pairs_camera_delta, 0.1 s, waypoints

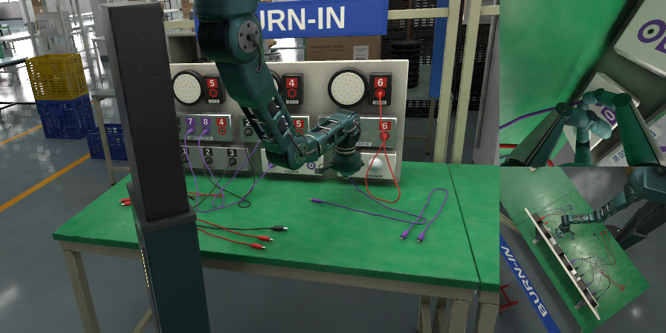R 326 25 1474, 25 39 89, 17 -92 36, 15, tips 0 30 106, 7 4 145, -7 4 145. Base. Camera 676, -7 -92 -39

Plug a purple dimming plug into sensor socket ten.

position x=+5 y=-7 z=+14 rotation rx=+0.5 ry=-0.1 rz=-0.7 grip=+6 thumb thumb_x=+0 thumb_y=+0 thumb_z=+0 index index_x=-20 index_y=-11 index_z=-15 middle middle_x=+19 middle_y=-11 middle_z=-12 | base forward=+0 left=+0 turn_left=+0.0
